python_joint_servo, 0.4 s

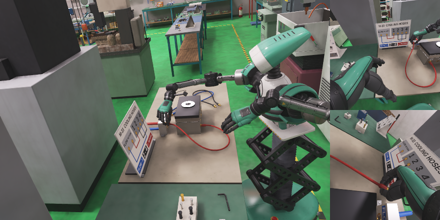R joints 88 41 -69 75 96 -58 -26, 652 -138 117, 9 12 -99, 60 79 15, 10, tips 15 34 124, 25 58 125, 6 59 125, -12 46 84, -21 43 74. L joints 83 109 -46 135 119 -60 39, 370 250 266, -1 -51 -86, -100 4 -1, 96, tips 15 12 123, 21 -106 124, 4 -106 125, -13 -107 122, -28 -104 102. Torso joints 214. Base. Camera 732 1192 880, -5 -89 -45, -98 13 -14
right.servo_j([1.534, 0.720, -1.210, 1.305, 1.681, -1.018, -0.448])
right.gripper.move(0.010)
right.move_thumb(0.015, 0.034, 0.124)
right.move_index(0.025, 0.058, 0.125)
right.move_middle(0.006, 0.059, 0.125)
right.move_ring(-0.012, 0.046, 0.084)
right.move_little(-0.021, 0.043, 0.074)
left.servo_j([1.456, 1.905, -0.797, 2.349, 2.081, -1.045, 0.675])
left.gripper.move(0.096)
left.move_thumb(0.015, 0.012, 0.123)
left.move_index(0.021, -0.106, 0.124)
left.move_middle(0.004, -0.106, 0.125)
left.move_ring(-0.013, -0.107, 0.122)
left.move_little(-0.028, -0.104, 0.102)
torso.move(0.214)
base.move(0.000, 0.000, 0.000)

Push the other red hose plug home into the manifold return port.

right.servo_j([1.522, 0.752, -1.196, 1.319, 1.686, -1.014, -0.452])
right.gripper.move(0.000)
right.move_thumb(0.018, 0.058, 0.114)
right.move_index(0.022, 0.045, 0.120)
right.move_middle(0.005, 0.049, 0.120)
left.servo_j([1.456, 1.905, -0.796, 2.350, 2.080, -1.045, 0.676])
base.move(0.000, 0.000, 0.001)
